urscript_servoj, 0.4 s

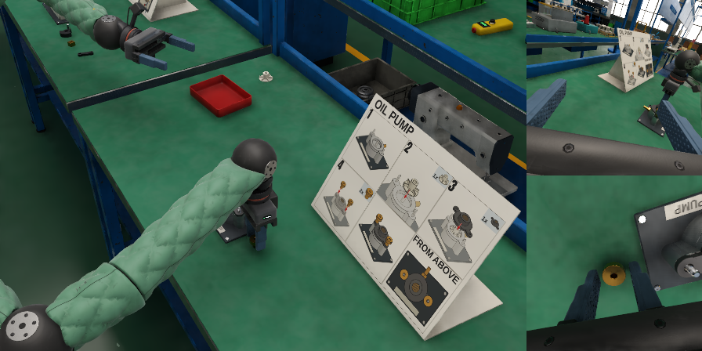R joints 86 58 -76 88 -93 100 -155, 845 -475 26, 0 0 -100, -8 100 0, 36. L joints 107 47 -102 117 10 -18 -86, 815 6 229, 65 -76 -7, -76 -65 5, 110. Torso joints 469. Camera 536 -1365 966, 27 73 -63, 94 -35 -1
servoj([1.4970, 1.0098, -1.3235, 1.5305, -1.6229, 1.7490, -2.7095]) # right
rq_move(171) # right
servoj([1.8747, 0.8221, -1.7754, 2.0370, 0.1810, -0.3190, -1.4924]) # left
rq_move(0) # left
set_torso([0.469])

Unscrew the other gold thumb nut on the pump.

servoj([1.5370, 1.0076, -1.3268, 1.5294, -1.6078, 1.7764, -2.4714]) # right
servoj([1.8764, 0.8228, -1.7757, 2.0376, 0.1821, -0.3188, -1.4924]) # left
